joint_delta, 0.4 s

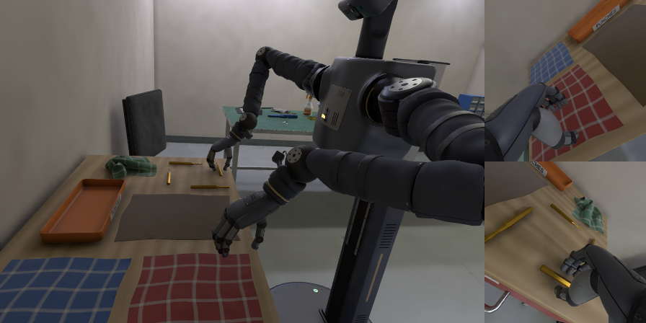R joints -59 115 7 129 2 -41 112, 395 -328 821, 0 0 -100, 100 3 0, 29, tips 15 25 124, 21 69 125, 4 69 125, -12 70 122, -27 72 109. L joints 61 77 -86 138 31 -65 74, 412 266 892, 0 0 -100, -100 0 0, 52, tips 15 -14 124, 21 -81 125, 4 -81 125, -12 -81 122, -27 -83 109. Torso joints 699. Base. Camera 529 771 1279, -19 -91 -36, -98 16 9

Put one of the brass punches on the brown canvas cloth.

R477499515492491498505499t500500500i500499500m500500500r500499500l500500500 L500500500500500500500499t500500500i500501499m500500500r500500500
